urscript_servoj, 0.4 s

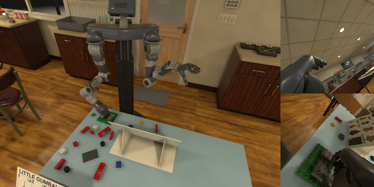R joints 11 -12 11 105 39 -91 -85, 312 -191 31, -1 1 -100, 44 90 0, 8, tips 18 31 107, 18 62 108, 7 45 63, -10 43 56, -22 42 51. L joints 24 7 17 130 43 -39 -31, 467 390 449, 89 24 -37, -36 -9 -93, 96, tips 15 12 123, 21 -106 124, 4 -106 125, -13 -107 122, -28 -104 102. Torso joints 590. Base. Camera 1244 -9 955, -78 10 -61, 10 99 3
servoj([0.1939, -0.2139, 0.1956, 1.8345, 0.6885, -1.5800, -1.4766]) # right
rq_move(235) # right
set_thumb([0.018, 0.031, 0.107]) # right
set_index([0.018, 0.062, 0.108]) # right
set_middle([0.007, 0.045, 0.063]) # right
set_ring([-0.010, 0.043, 0.056]) # right
set_little([-0.022, 0.042, 0.051]) # right
servoj([0.4192, 0.1149, 0.3016, 2.2729, 0.7564, -0.6853, -0.5436]) # left
rq_move(0) # left
set_thumb([0.015, 0.012, 0.123]) # left
set_index([0.021, -0.106, 0.124]) # left
set_middle([0.004, -0.106, 0.125]) # left
set_ring([-0.013, -0.107, 0.122]) # left
set_little([-0.028, -0.104, 0.102]) # left
set_torso([0.590])
set_base([0.000, 0.000, 0.0000])

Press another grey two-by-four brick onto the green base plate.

servoj([0.1912, -0.2183, 0.1909, 1.8190, 0.6880, -1.5590, -1.4837]) # right
rq_move(255) # right
set_thumb([0.018, 0.039, 0.103]) # right
set_index([0.019, 0.054, 0.104]) # right
set_middle([0.007, 0.045, 0.064]) # right
set_little([-0.021, 0.042, 0.051]) # right
set_base([0.000, 0.000, 0.0001])
